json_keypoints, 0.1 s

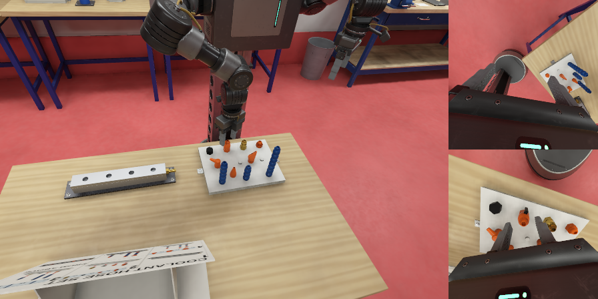R 435 -185 79, -1 0 -100, -46 89 0, 48. L 430 197 338, 0 0 -100, 60 -80 0, 110. Base. Camera 1070 -437 729, -65 25 -72, 28 96 8
{"right": {"points": [435.1, -185.0, 199.3, 450.4, -215.7, 79.3, 418.6, -155.2, 79.3]}, "left": {"points": [429.2, 197.2, 457.6, 468.4, 145.0, 337.7, 390.6, 249.2, 337.5]}, "base": [0.0, 0.0, 0.000]}

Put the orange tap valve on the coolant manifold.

{"right": {"points": [435.3, -184.9, 173.5, 450.8, -215.4, 53.5, 419.1, -154.9, 53.5]}, "left": {"points": [429.6, 197.2, 457.4, 468.8, 145.0, 337.5, 391.0, 249.2, 337.3]}, "base": [0.1, 0.0, 0.000]}
